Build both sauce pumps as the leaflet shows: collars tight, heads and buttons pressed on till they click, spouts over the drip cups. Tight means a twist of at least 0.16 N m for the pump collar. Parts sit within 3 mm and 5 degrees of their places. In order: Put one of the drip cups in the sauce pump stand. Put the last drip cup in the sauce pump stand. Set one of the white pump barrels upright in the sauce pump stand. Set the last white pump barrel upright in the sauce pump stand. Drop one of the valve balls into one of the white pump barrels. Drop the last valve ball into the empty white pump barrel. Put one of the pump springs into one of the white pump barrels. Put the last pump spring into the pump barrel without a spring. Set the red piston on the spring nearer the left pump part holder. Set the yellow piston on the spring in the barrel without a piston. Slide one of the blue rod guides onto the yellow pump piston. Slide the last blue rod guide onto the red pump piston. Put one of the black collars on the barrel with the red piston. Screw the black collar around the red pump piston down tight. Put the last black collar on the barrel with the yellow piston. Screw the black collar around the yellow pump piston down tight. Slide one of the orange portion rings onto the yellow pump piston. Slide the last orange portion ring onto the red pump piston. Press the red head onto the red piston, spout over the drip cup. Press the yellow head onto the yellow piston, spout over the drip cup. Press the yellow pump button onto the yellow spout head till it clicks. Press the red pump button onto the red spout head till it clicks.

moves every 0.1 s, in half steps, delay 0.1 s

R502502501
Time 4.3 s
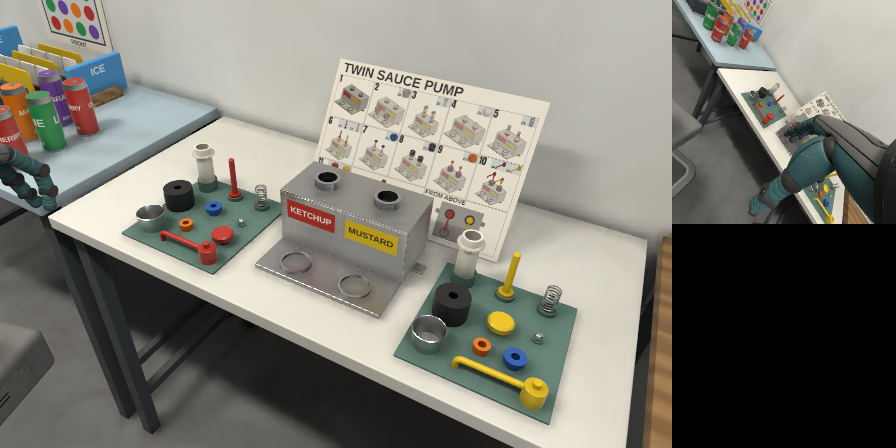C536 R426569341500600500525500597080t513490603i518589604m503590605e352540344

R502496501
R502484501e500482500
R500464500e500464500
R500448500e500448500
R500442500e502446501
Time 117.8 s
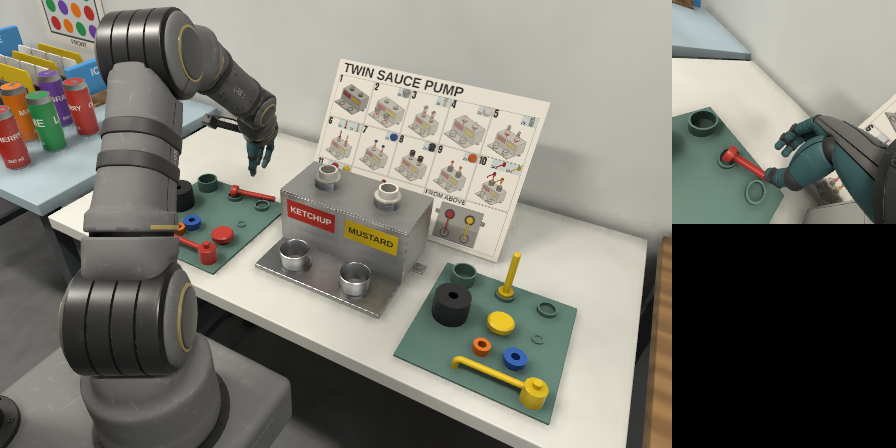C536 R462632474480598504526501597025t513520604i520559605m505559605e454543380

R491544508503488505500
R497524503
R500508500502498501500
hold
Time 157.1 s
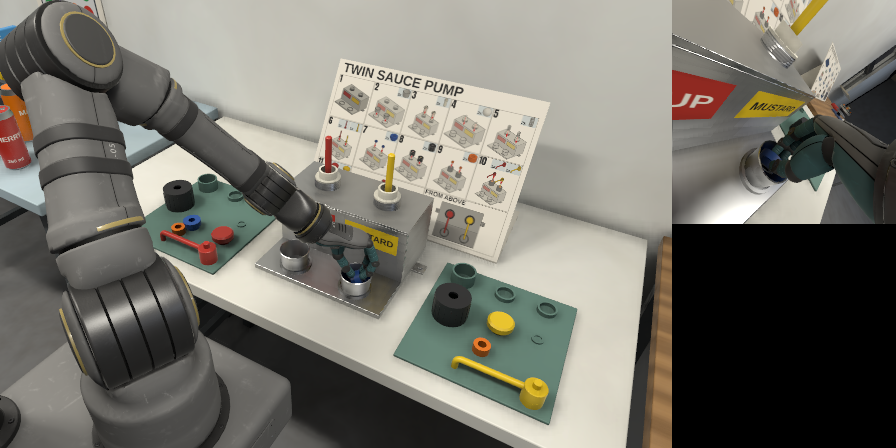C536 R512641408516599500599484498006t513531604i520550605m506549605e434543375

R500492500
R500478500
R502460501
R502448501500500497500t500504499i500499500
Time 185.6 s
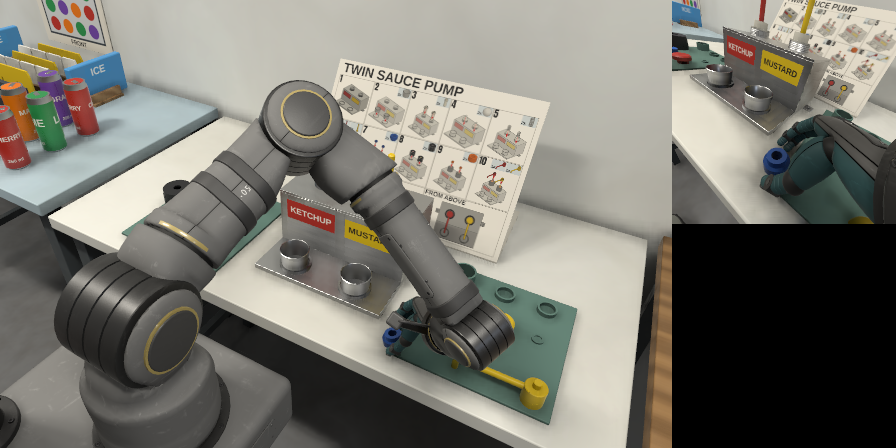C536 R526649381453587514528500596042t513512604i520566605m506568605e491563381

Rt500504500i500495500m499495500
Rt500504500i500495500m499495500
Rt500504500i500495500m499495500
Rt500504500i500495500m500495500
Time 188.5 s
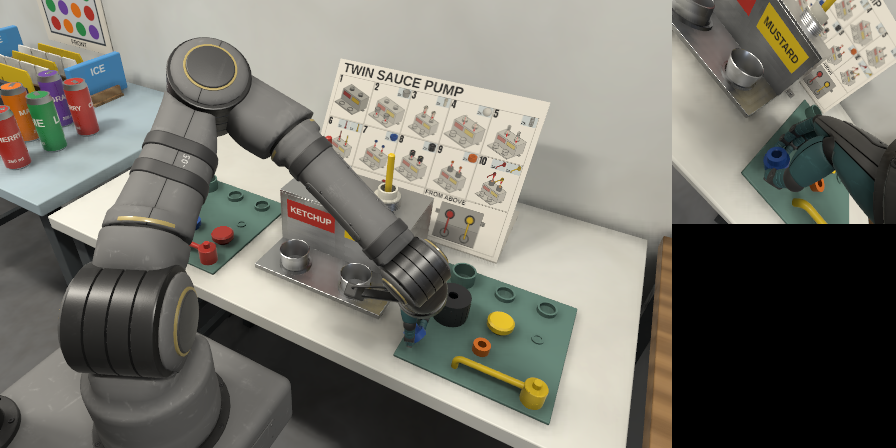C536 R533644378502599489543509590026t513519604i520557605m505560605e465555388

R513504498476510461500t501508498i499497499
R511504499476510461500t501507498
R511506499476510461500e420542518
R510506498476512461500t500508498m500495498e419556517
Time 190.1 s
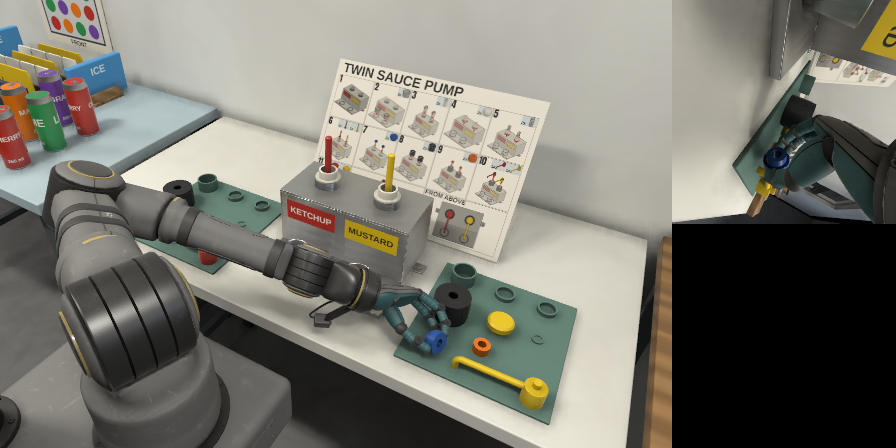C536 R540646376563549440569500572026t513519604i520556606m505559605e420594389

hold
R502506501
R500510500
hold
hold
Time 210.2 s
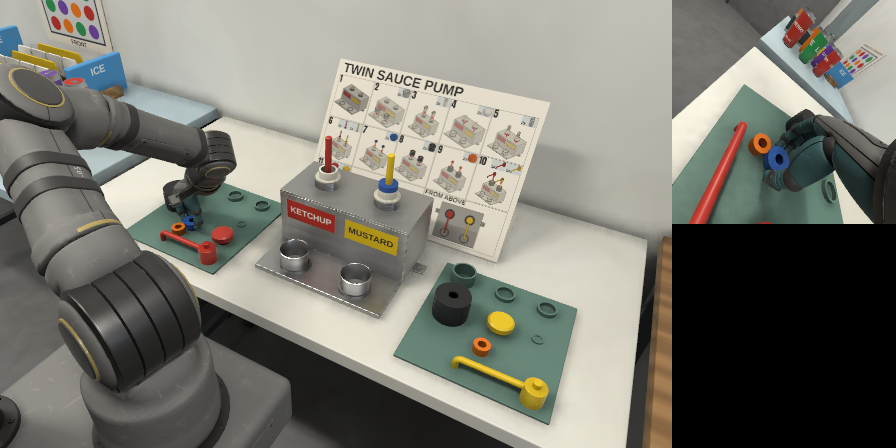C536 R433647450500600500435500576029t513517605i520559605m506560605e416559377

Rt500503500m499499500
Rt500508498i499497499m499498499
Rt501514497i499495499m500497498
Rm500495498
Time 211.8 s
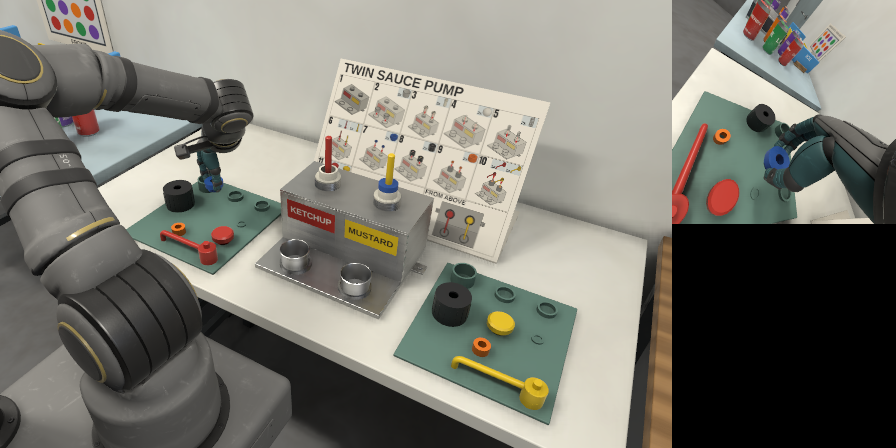C536 R449622449500600500456500590026t513520604i521558605m506559605e418548370

R607422495500534500500
R609426494500534500500
R612428494500534500500
R612430494498534499500
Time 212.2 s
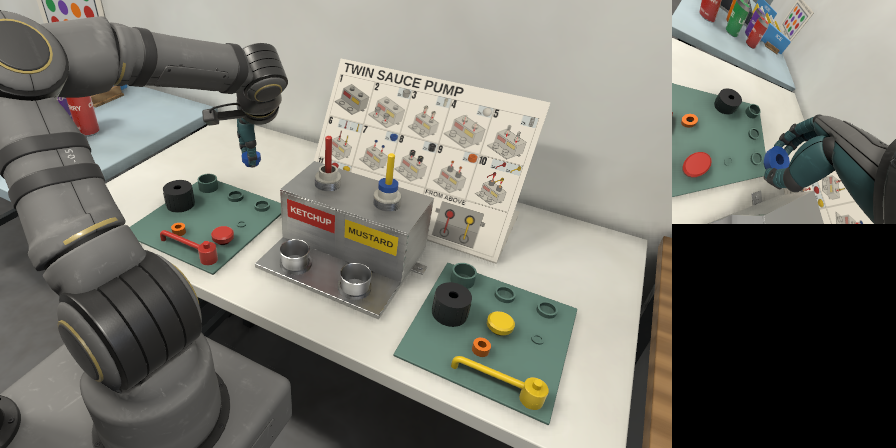C536 R467608448500600500475500597026t513520604i521558605m506559605e423544369

R614432493500534500500
R614434493500534500500
R612438494500534500500
R597448495500528500500
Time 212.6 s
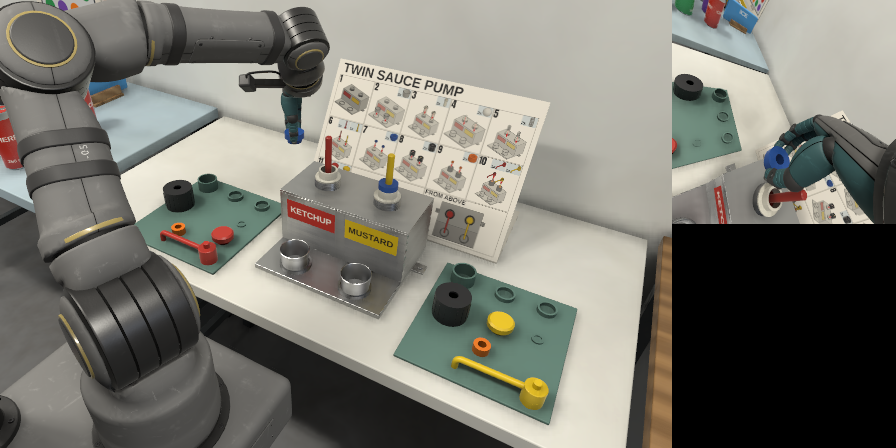C536 R487596447499600500496500600026t513520604i521558605m506559605e429542372

R575462496501520498500i498494498
R545478497501512498500
hold
hold
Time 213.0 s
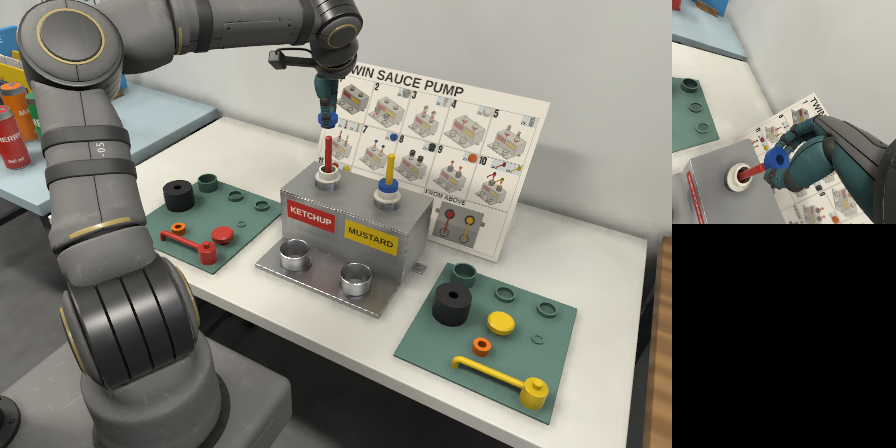C536 R499589447500600500508500600026t513519604i520558605m506559605e436543376

hold
R499512502
R499520502
R500528503e496510510
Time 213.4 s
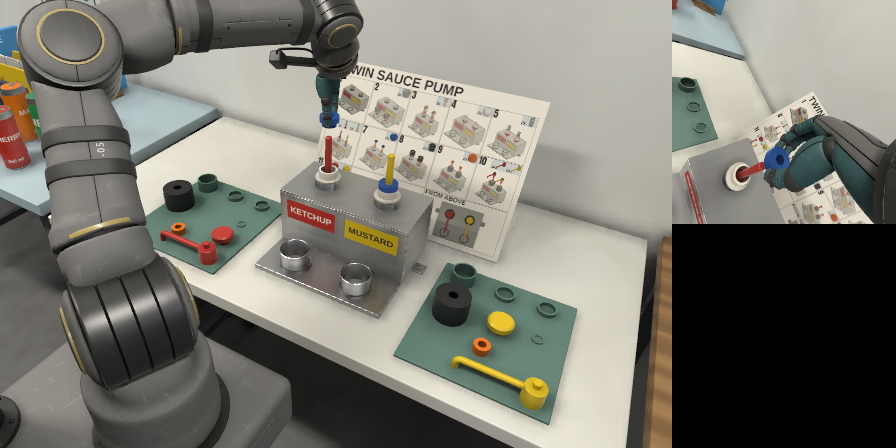C536 R499590447500600500508500600026t513519604i519558605m506559605e436543376

R502528501
R503524500
R500520500
R500516500
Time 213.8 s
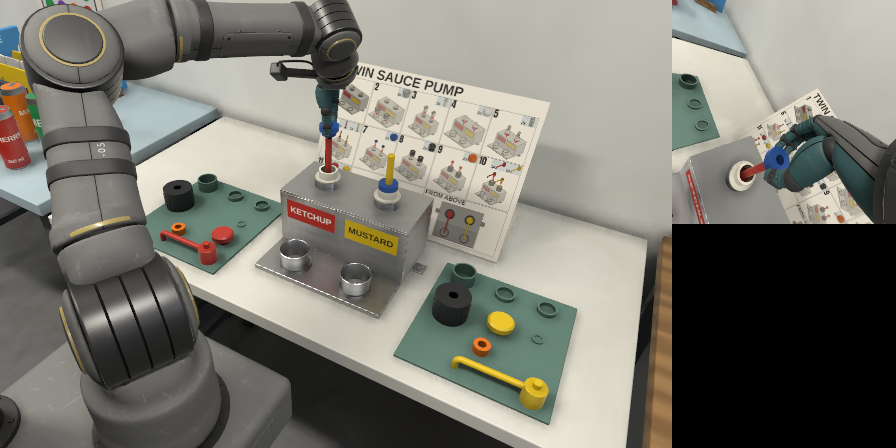C536 R499594447500600500508500600026t513519604i519558605m506559605e435544377

R500516500
hold
hold
hold
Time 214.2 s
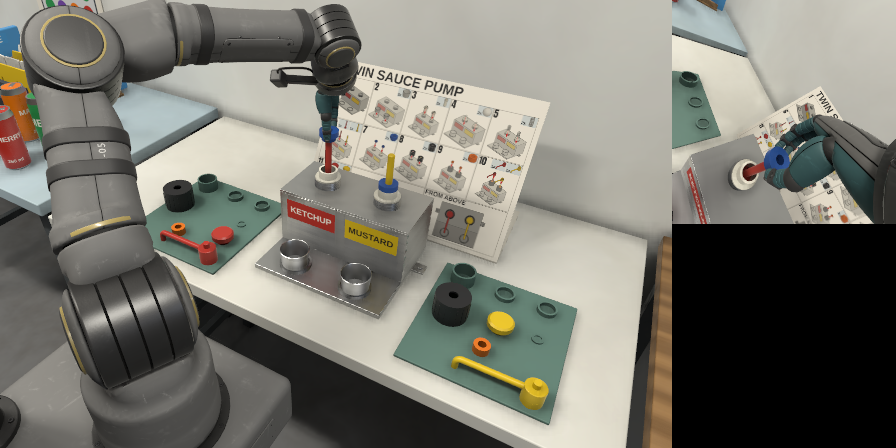C536 R499596447500600500508500600026t513519604i519558605m506559605e435545378

hold
R500520500
R502538501
R502556501
R503560500
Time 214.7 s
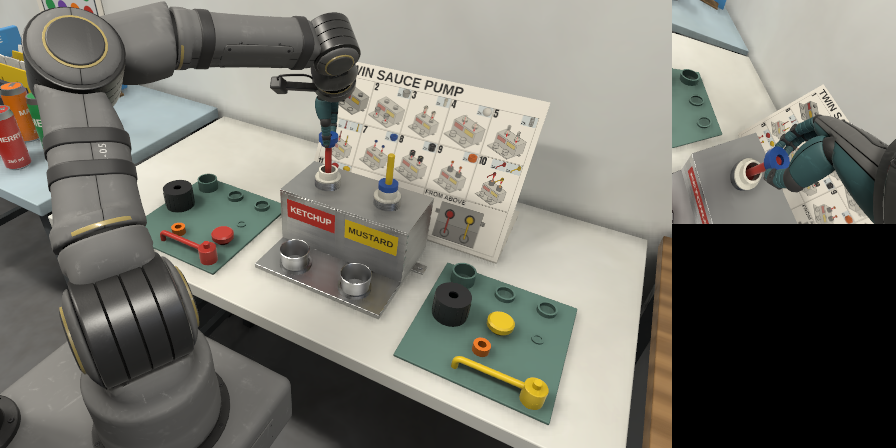C536 R499600447500600500508500600026t513519604i519558605m506559605e435545378

R500556500
R501548498
R500532500
hold
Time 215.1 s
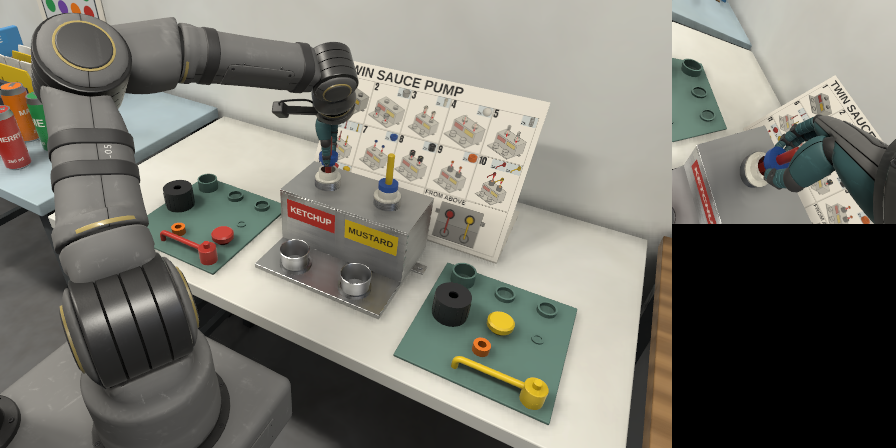C536 R499609447500600500508500600026t513519604i519558605m506559605e435547380

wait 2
R500504500
hold
R502508501
R502510501
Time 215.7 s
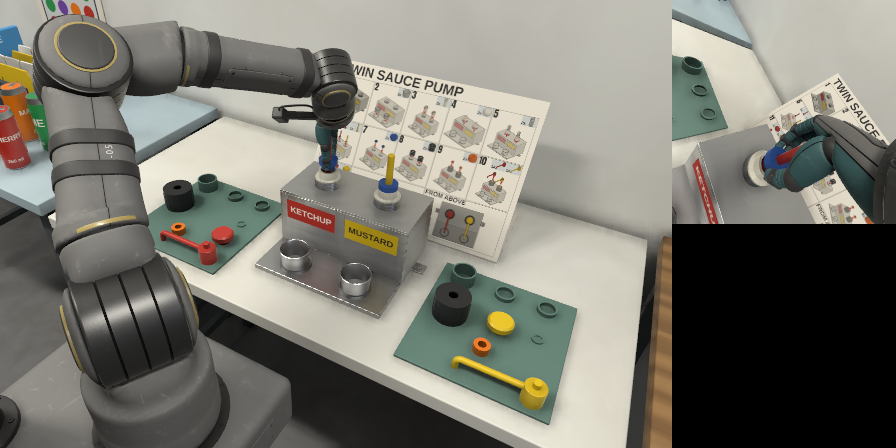C536 R499610447500600500508500600026t513519604i519558605m506559605e435547380

R502514501
R500514500
hold
hold
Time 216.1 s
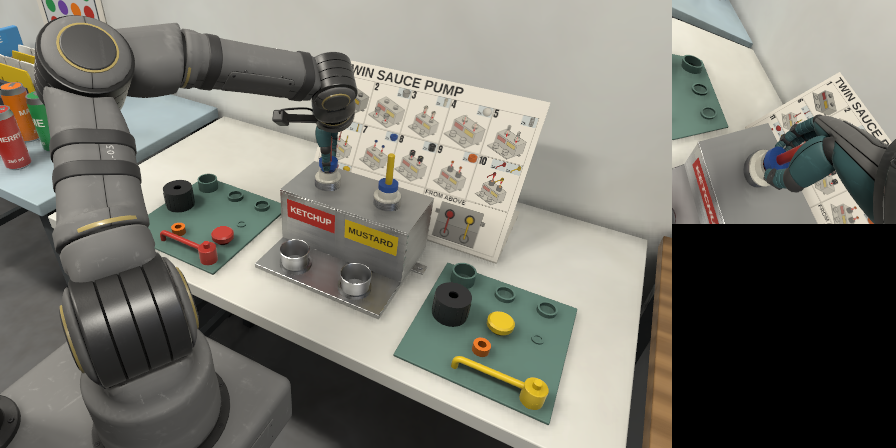C536 R499611448500600500508500600026t513519604i519557605m506558605e435548381

hold
hold
hold
R501504498
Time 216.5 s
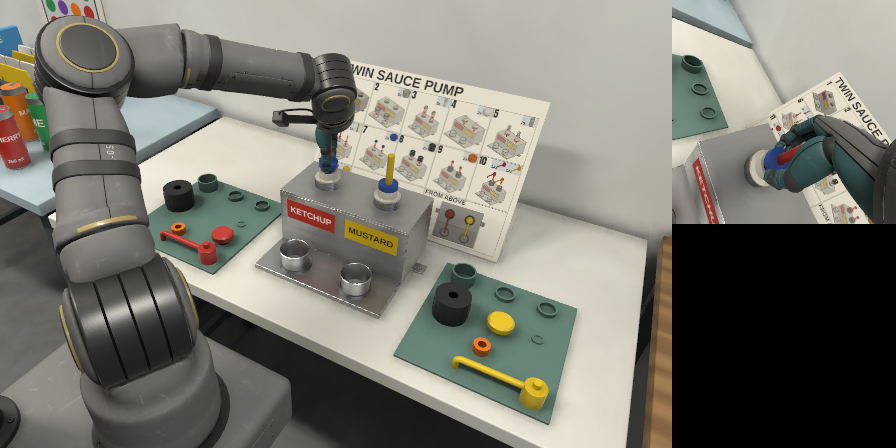C536 R499611448500600501508499600026t513519604i519557604m506558604e435548381

R501498498
R501494498
R500490500
hold
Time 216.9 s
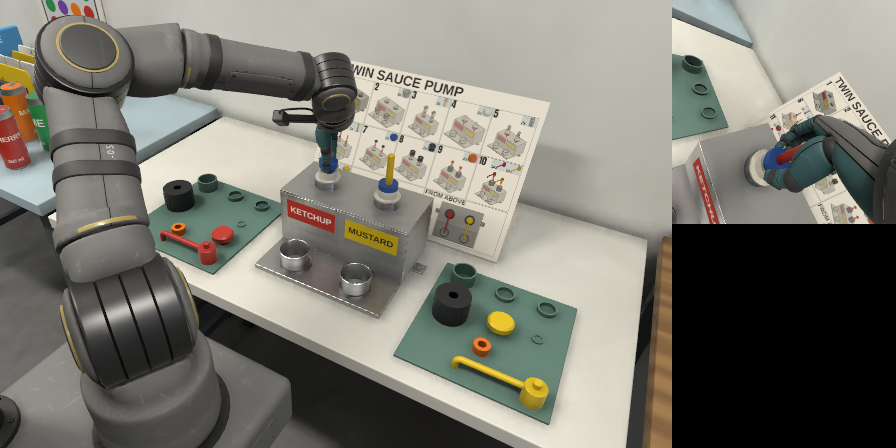C536 R499611447500600500508500600026t513519604i519557605m506558605e435547380

hold
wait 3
R503504500
R503506500
R503510500
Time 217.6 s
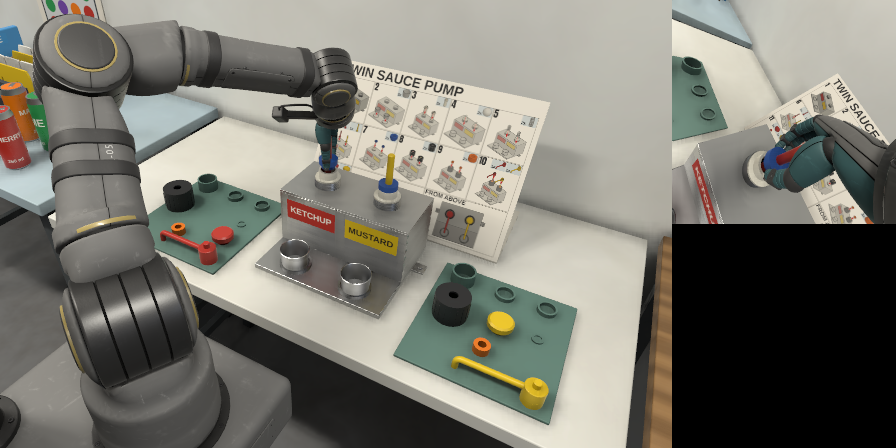C536 R499610447500600500508500600026t513519604i519557605m506558605e435547380

R500512500
R500512500
R500510500
hold
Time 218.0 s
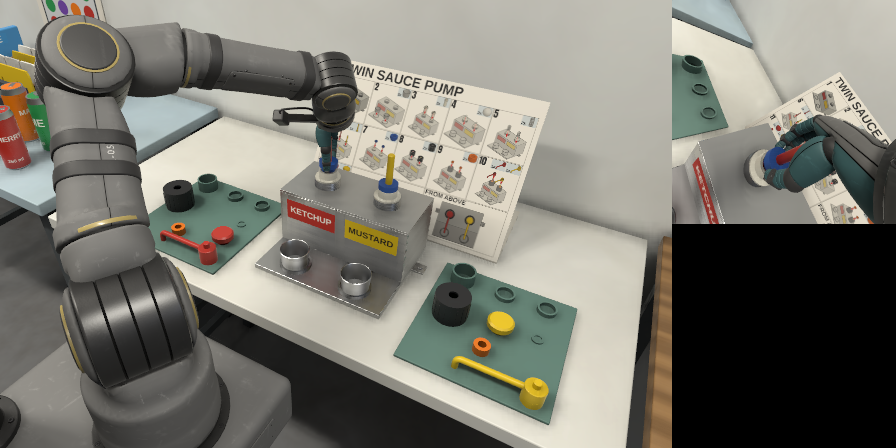C536 R499611448500600500508500600026t513519604i519557605m506558605e435548380

hold
hold
R501504498t501509499i500496500m500496499
R501508498t500503500i500499500m500499500
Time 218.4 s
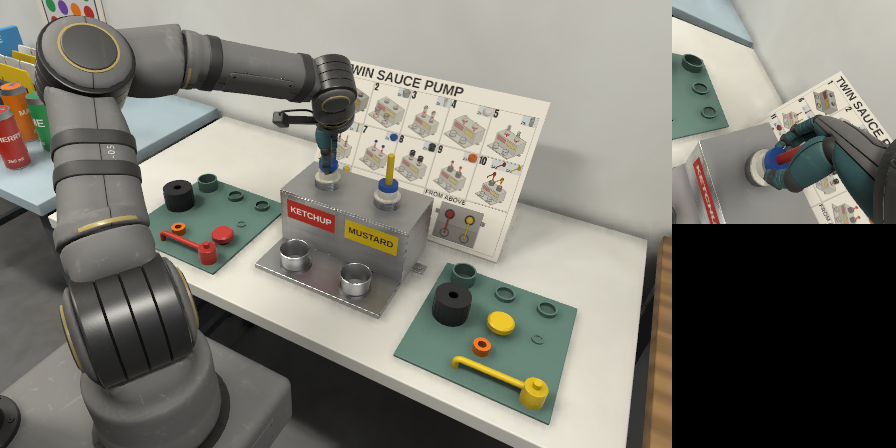C536 R499612448500600500508500600026t513519604i519557605m506558605e435548381

Rt500499500i500501500m500501500
Rt500499500m500501500
Rt500498500i500502500m500502500
Rt500498500i500502500m500502500
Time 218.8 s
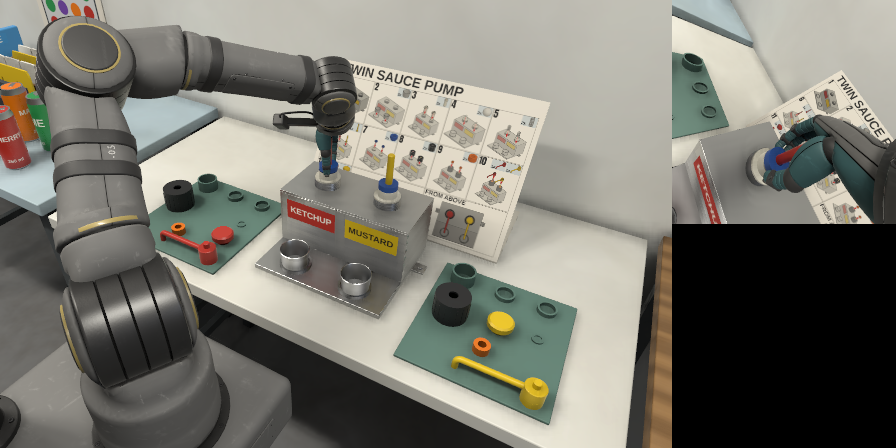C536 R499613447500600500508500600030t513517605i520559605m506560605e436548381

Rt500495500i500506500m500506500
Rt500495500i500507500m500506500
Rm500505500
hold
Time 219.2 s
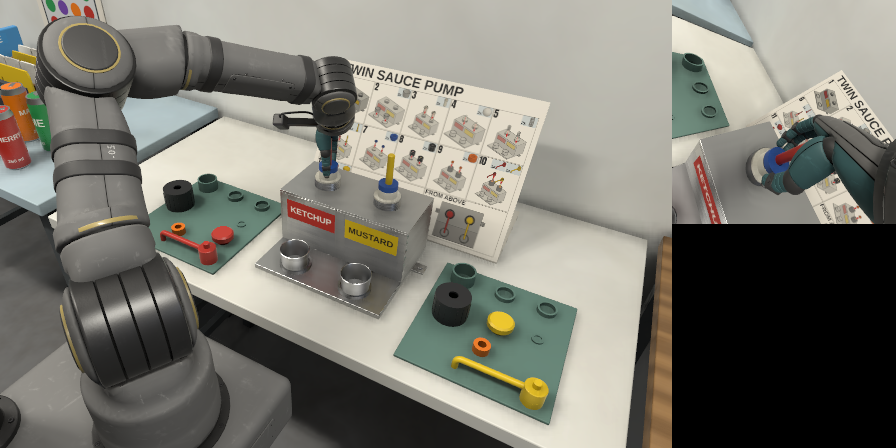C536 R499613447500600500508500600040t512512605i520565605m506566605e436548381

R502498501t500499500i500502500
R502476501t500493500i500507500m500507500
R502448501t500488500i500512500m500512500e497492492
R500414500t500488500i500512500m500512500e496486483
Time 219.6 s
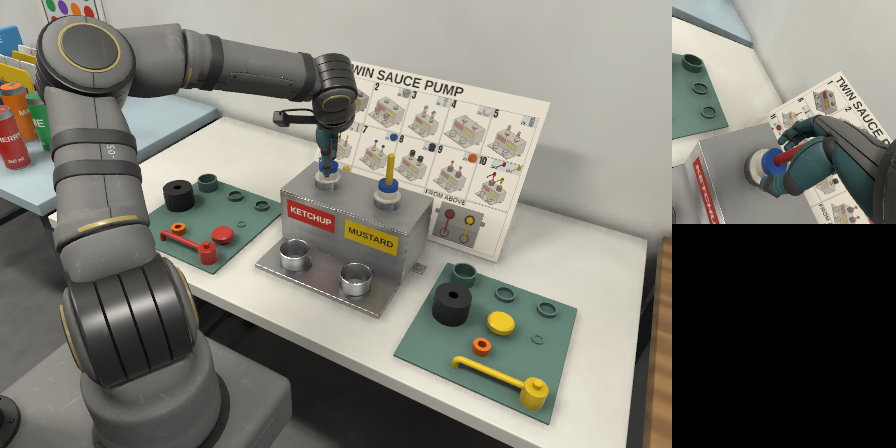C536 R499610448500600500508500600050t512508605i520571605m506571605e436548381

R497398500
R483400504
R465416507499502502500
R433436516
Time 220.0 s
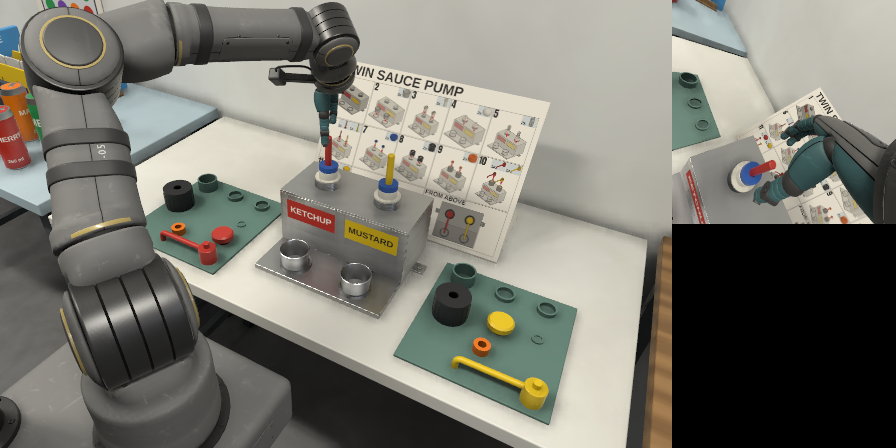C536 R498593448500600500508500600070t512498605i520581605m506580605e435545377

R407454522500504500500
R389470528500504500500
R383482528
R400490524
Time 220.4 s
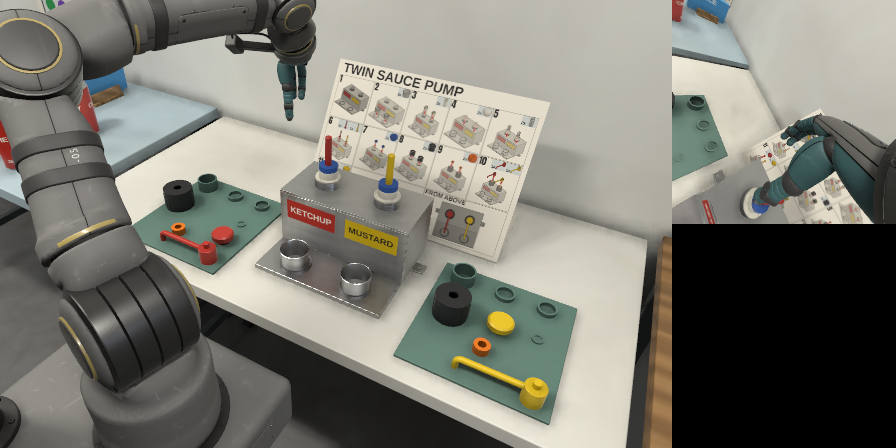C536 R482585452500600500511500599070t512498605i520581605m506581605e427544372

R423498518500502500500
R457502510
R480502504
hold
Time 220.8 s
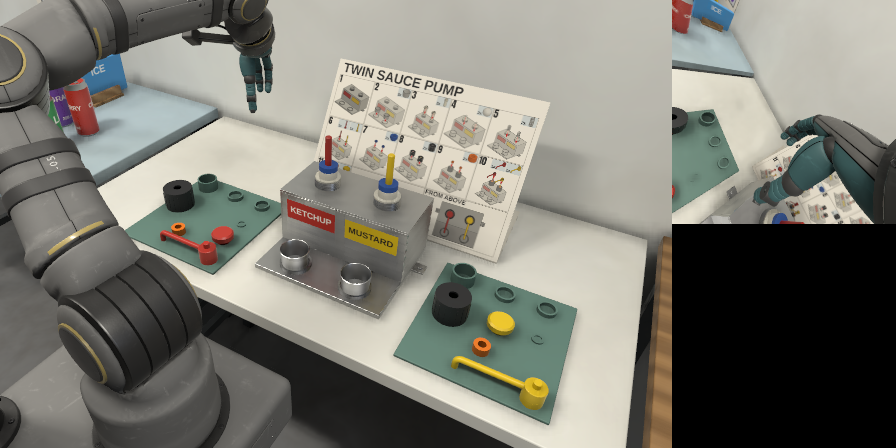C536 R469584454500600500512500599070t512498605i520581605m506581605e419547369

hold
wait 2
R500502506503498500500
R497500516507492498500
R490498533517486496500
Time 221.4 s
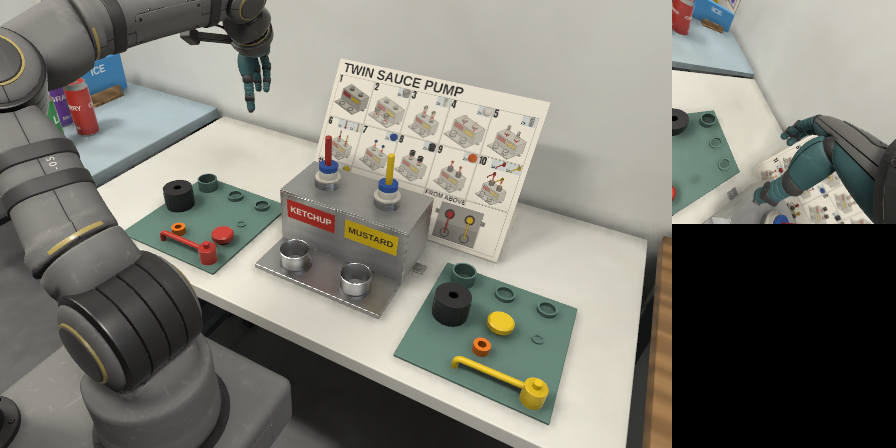C536 R468584455500600501511499599070t512498605i520581605m506581605e419547369

R482492551528480492500
R475488566539476486500
R473480577548474481500
R472474584554476478500
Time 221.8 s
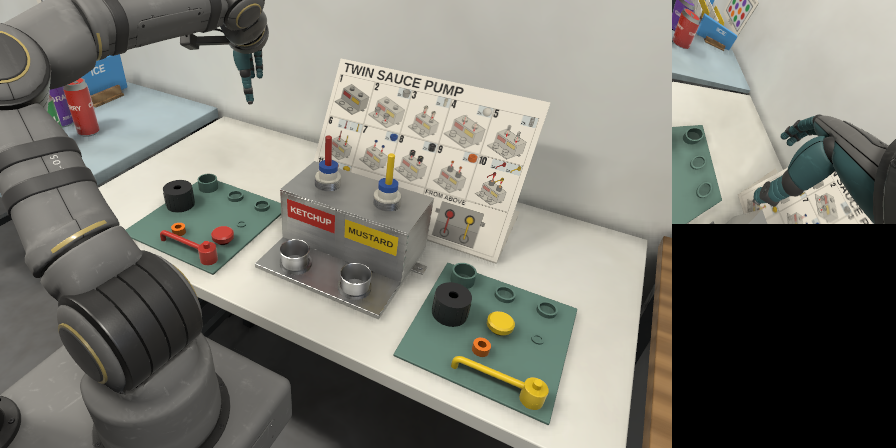C536 R465582464504598517499483598070t512498605i520581605m506581605e419546368

R475466584559484475500e505488491
R483466578559496472500e506486490
R492472564553512469500e507482485
R503488545541526472500e507484485
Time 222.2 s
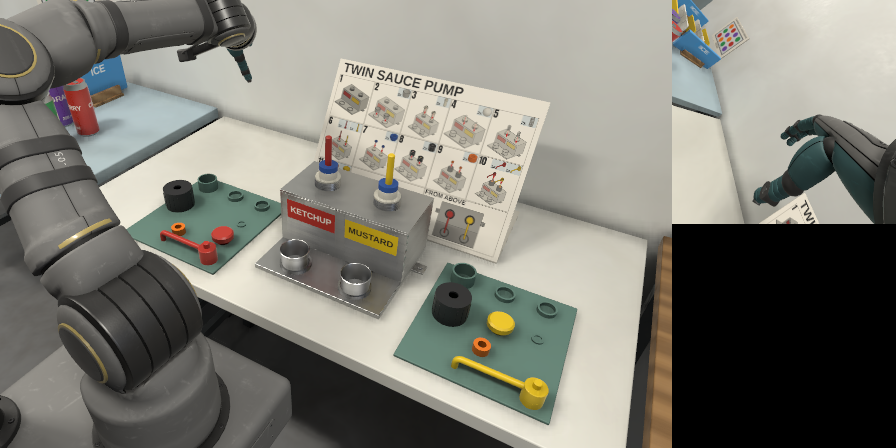C536 R461576480516585550485452587070t512498605i520581605m506581605e420544367

R506504527525536477500e505488488
R504518514512540489500e500496494
R495532506500540500500e493504499
R483548498491536511500e490510505
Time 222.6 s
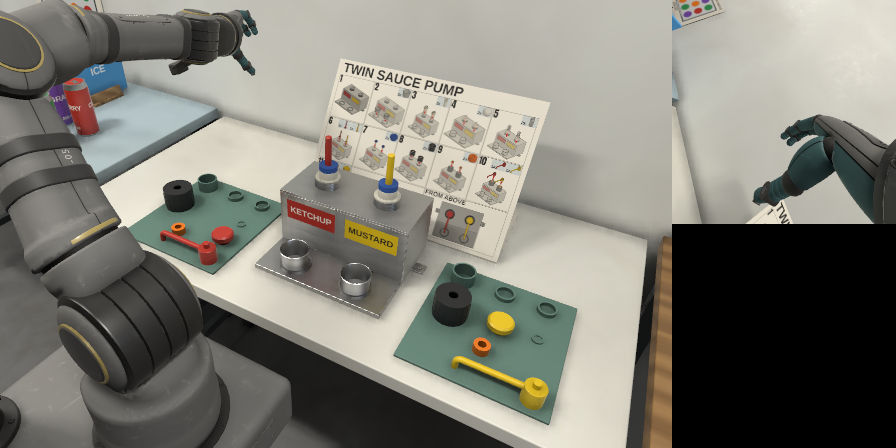C536 R462576485536574556496441580070t512498605i520581605m506581605e421542365

R469566489480532517500e488512505
R452582482471524525500e490510505
R434594475462516528500e490510505
R418598469457506531500e493508505
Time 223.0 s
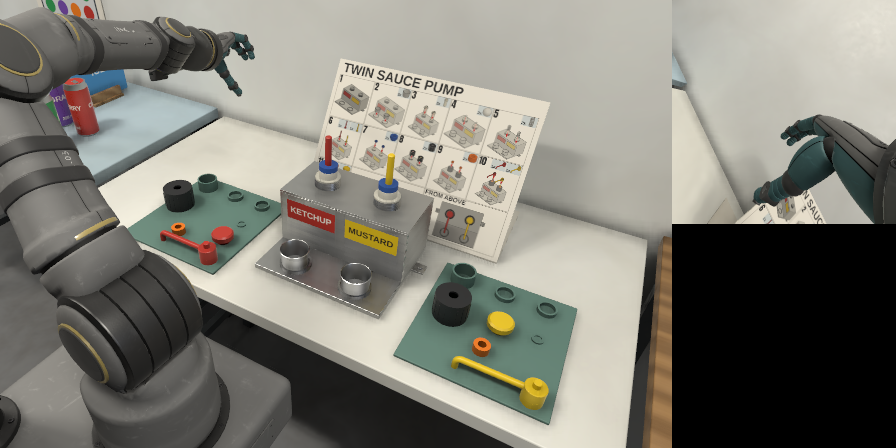C536 R457587483537584540517452586070t512498605i520581605m506581605e420544366

R405594466456496533500e495508503
R400586463457490534500e495506503
R398572465463484534500e496506502
R403558466468484531500e496504502
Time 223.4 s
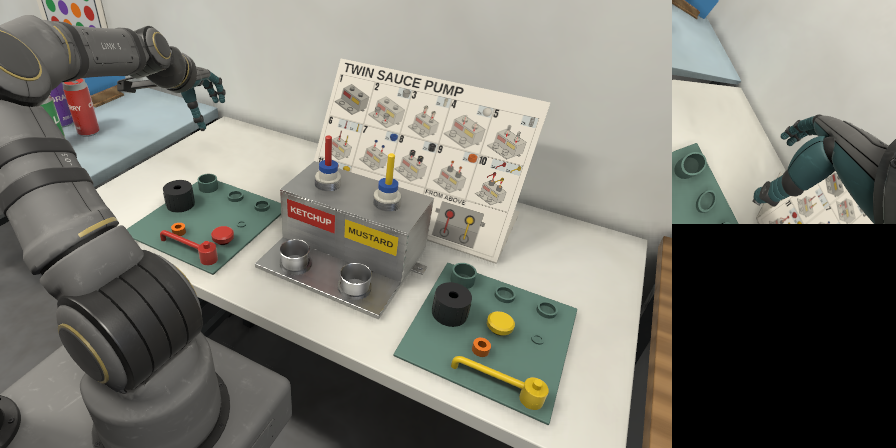C536 R440604476519597516522479595070t512498605i520581605m506581605e418546367

R414544471474482527500e499504502
R430532477480484523500e500502503
R451522484486488517500e500502503
R471512491492494512500e502500501
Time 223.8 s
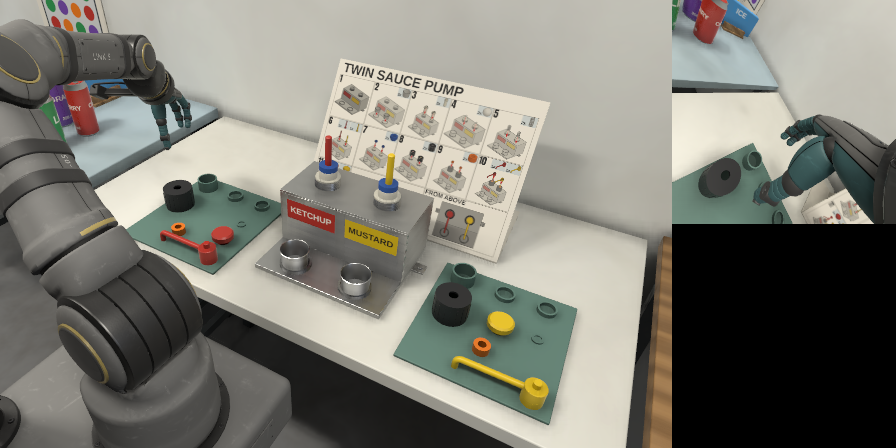C536 R425611470503600502514497599070t512498605i520581605m506581605e417546367

hold
hold
R501502498500500500500
hold
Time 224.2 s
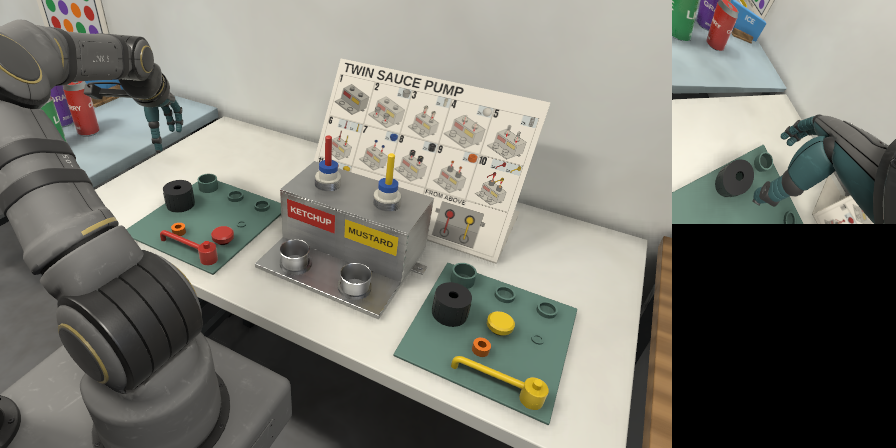C536 R422612469500600500512500599070t512498605i520581605m506581605e417547367

hold
R503524500
R503550500
R503582500
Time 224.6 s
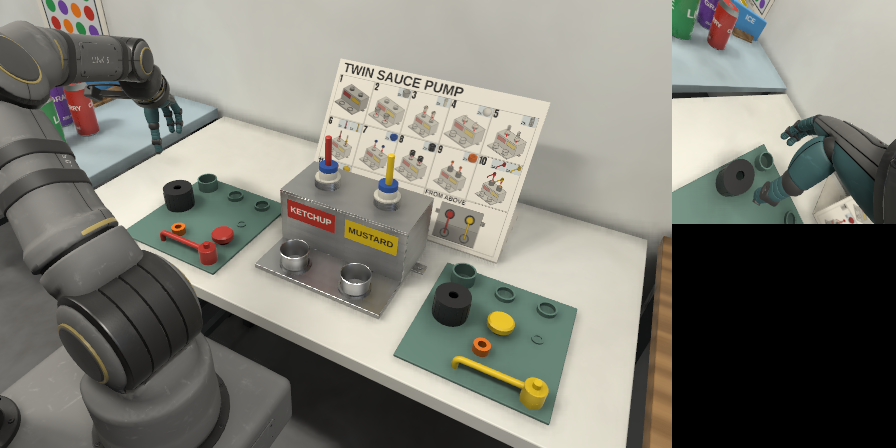C536 R422614469500600500512500599070t512498605i520581605m506581605e417547367

R502598501
R503592500
R501572498500498500500
R501542498
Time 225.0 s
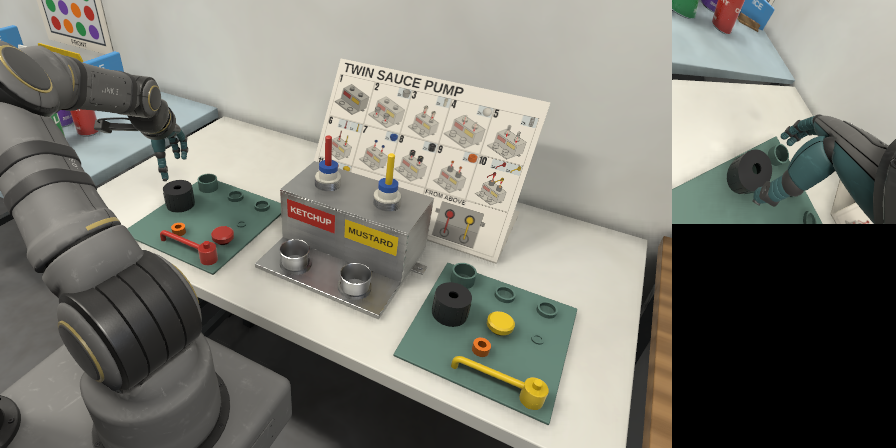C536 R422629470500600500512500599070t512498605i520581605m506581605e417551371

hold
hold
hold
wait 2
R502516501
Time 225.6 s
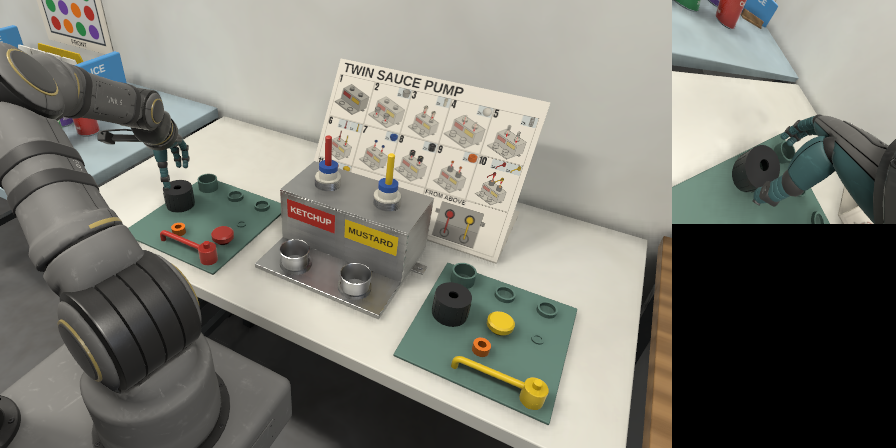C536 R422633469500600500512500599070t512498605i520581605m506581605e417552373

R502532501500502500500
R502544501
R500546500
R501538498
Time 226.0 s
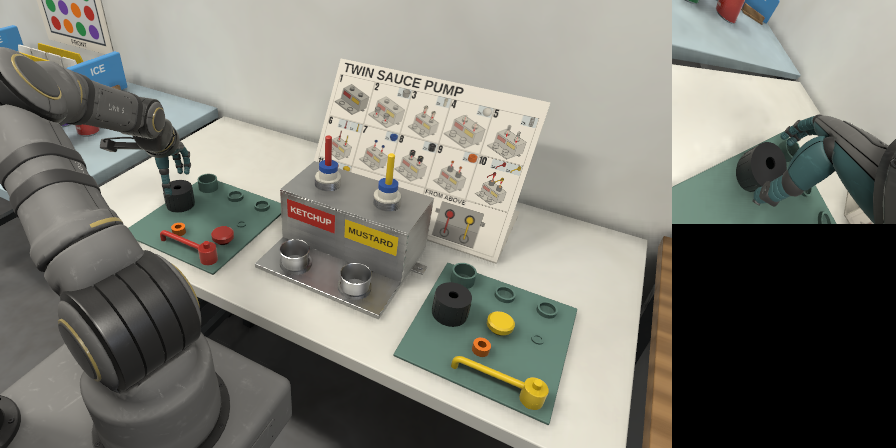C536 R422638470500600500512500599070t512498605i520581605m506581605e417554374

R501528498
R501516498
hold
hold
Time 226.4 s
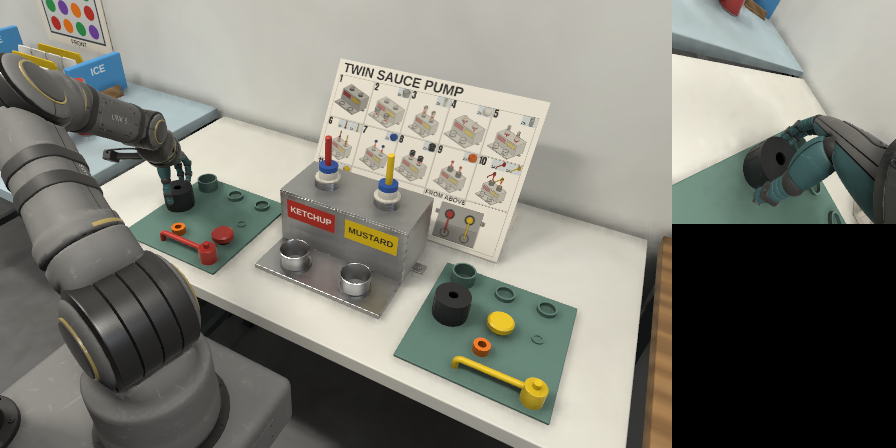C536 R422642469500600500512500599070t512498605i520581605m506581605e417556376

hold
Rt500504500i500494500m500495500
hold
Rt500504500i500494500m500495500
Rt500504500i500494500m500495500
Rt500504500i500494500m500495500
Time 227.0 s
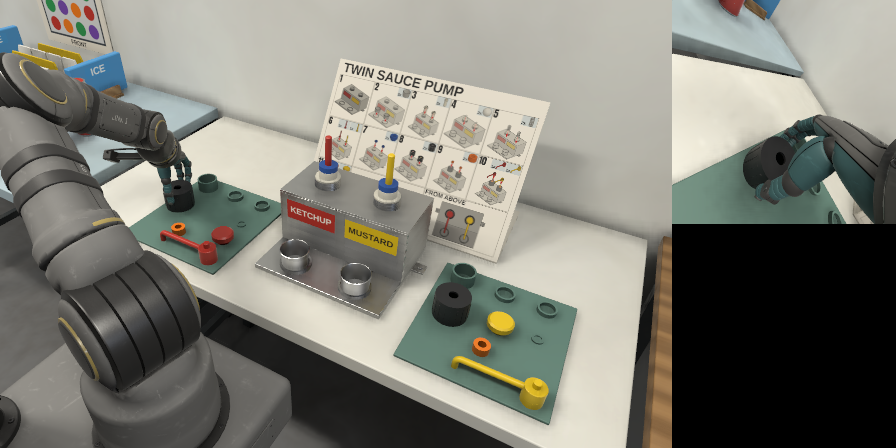C536 R422642469500600500512500599061t513502605i520575605m506576605e417556376

Rt500504500i500494500m500495500
Rt500499500i500499500m500495500
Rm500495500
Rt500503500i500498500m500499500
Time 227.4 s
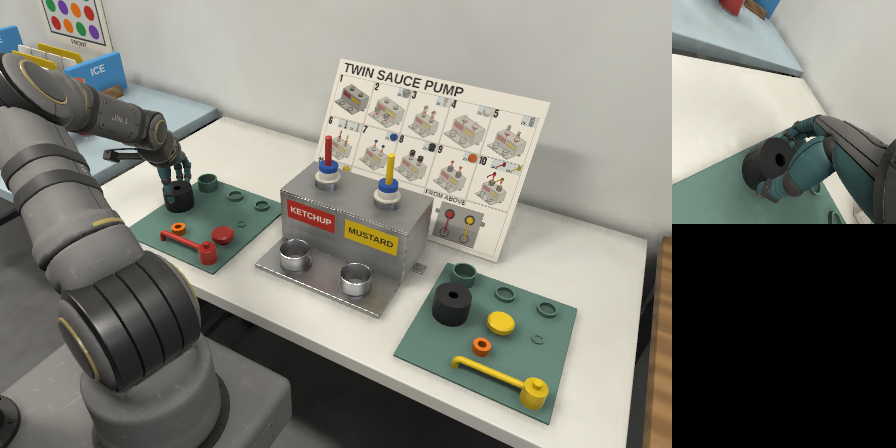C536 R422642470500600500512500599054t512504605i520570605m506570605e417556376

Rt501511500i500495500m500498500
Rt501517499i500493500m500496499
Rt501517499i499493500m500494499
Ri499491499m500492498
Ri499490499
hold
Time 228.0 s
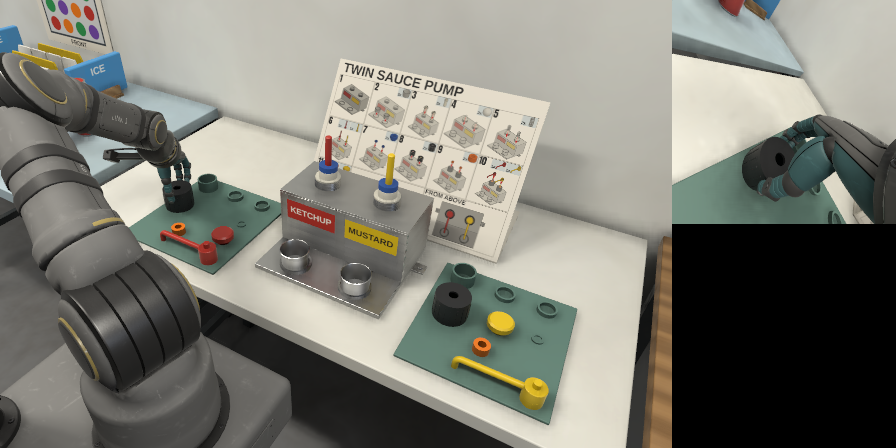C536 R422642469500600500512500599051t513506605i520570605m506570605e417556376

Rt500516499
hold
hold
R503480500500496500500
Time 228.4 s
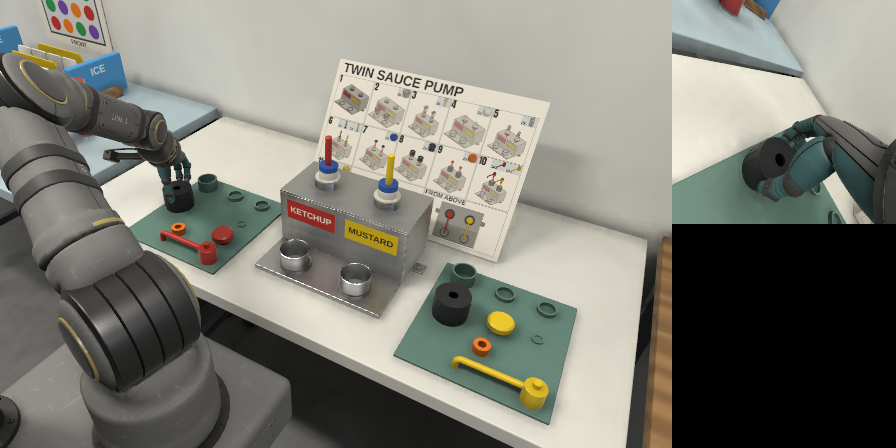C536 R422642469500600500512500599051t512505605i520569605m506569605e417556376

R507456498500492500500
R525424493500484500500e535446481
R549408487500478500500e558428476
R572402481500472500500e582418473
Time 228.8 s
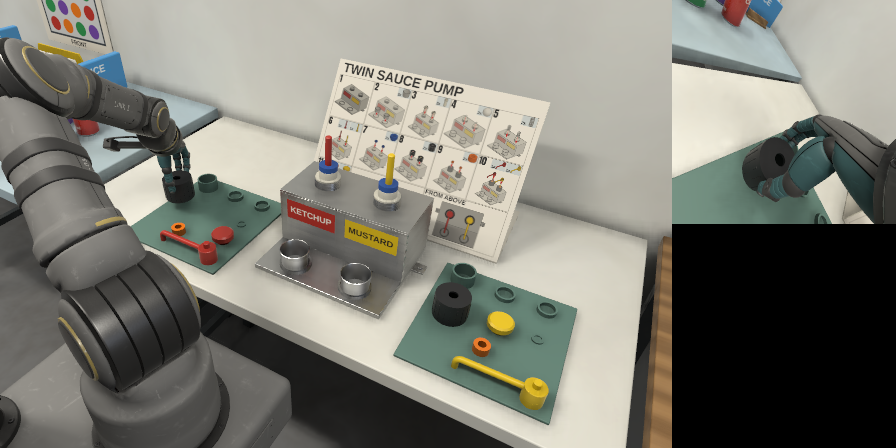C536 R424633469500600500507500600051t512505605i520569605m506569605e419551374

R588404475500468500500e594422471
R596410472500468500500e596434469
R601414469499468502500e587448467
R606420470499468502500e577460469
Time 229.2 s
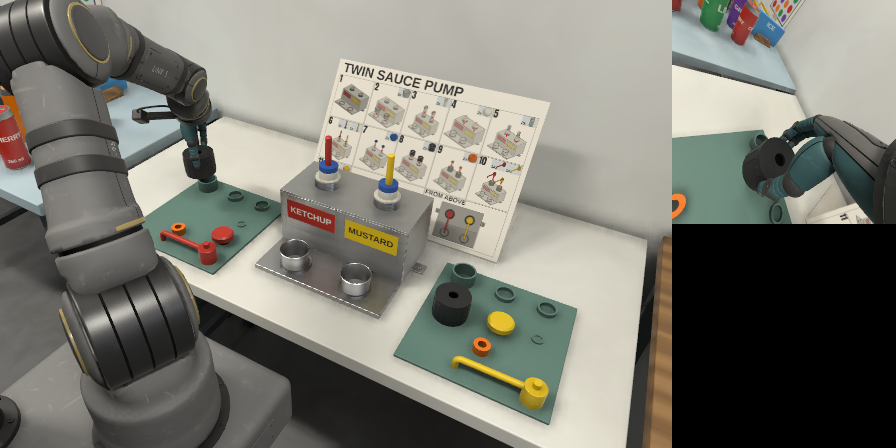C536 R439617465500600501488500599051t512505605i520569605m506569605e434538369

R608424470499466502500e568470474
R610428468500466500500e560480480
R613430468500468500500
R614434467500468500500t502516499
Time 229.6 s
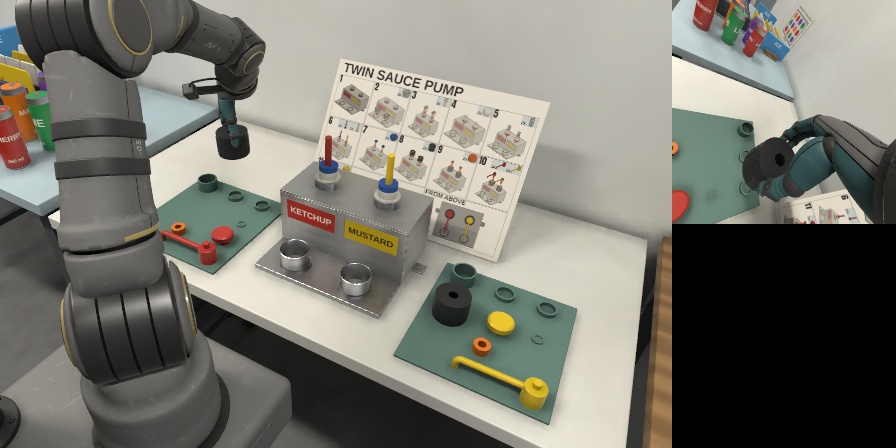C536 R457603459500600501468499595051t512505605i520569605m506569605e447532364

R615436468498468499500
R617442466497468500500
R618446465497468500500
R621454465499468502500
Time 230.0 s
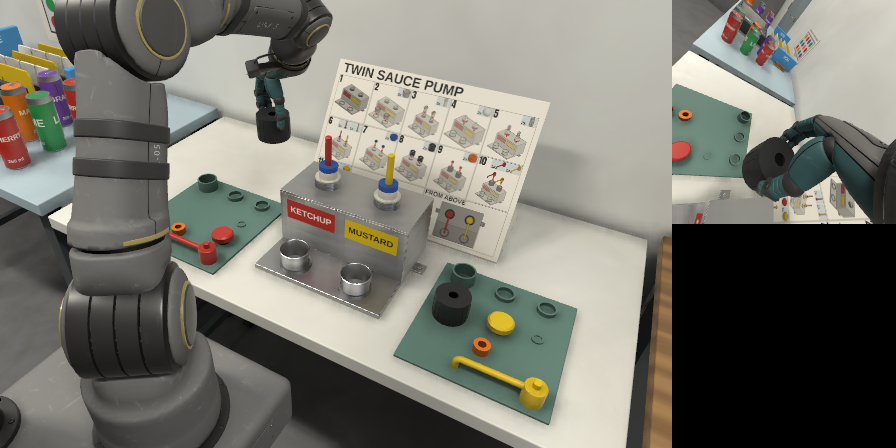C536 R477592454500600500451500587051t513505605i520569605m506569605e455532364

R617464466500470500500
R595486474500476500500
R565504480500484500500
R533512489
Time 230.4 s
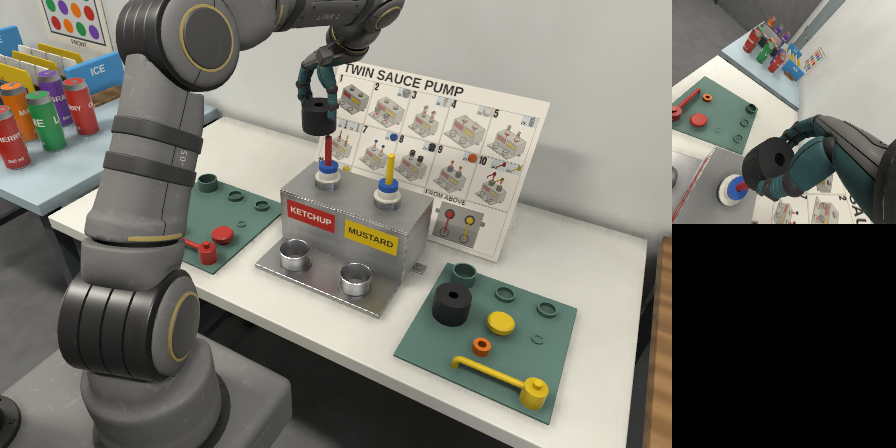C536 R496586448500600500437500577051t513505605i520569605m506569605e465536369

hold
hold
hold
R499518502
R500534503
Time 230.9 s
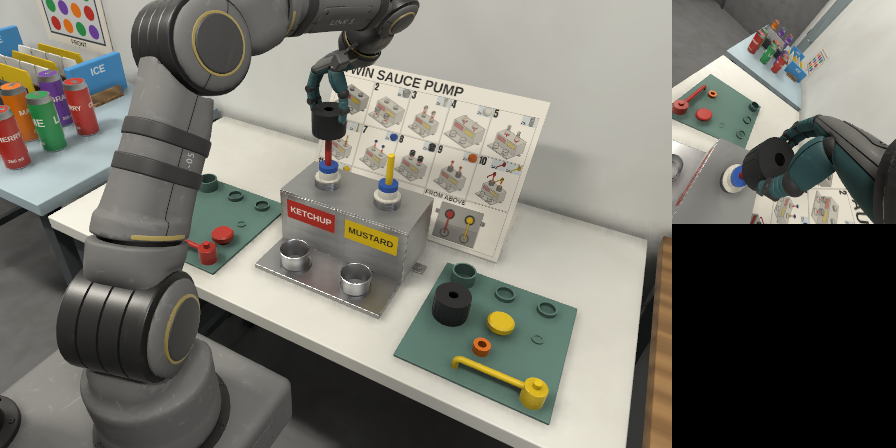C536 R499587448500600500435500576051t513505605i520569605m506569605e467537371

R499548502e495506512
R502552501
R500552500
R500552500
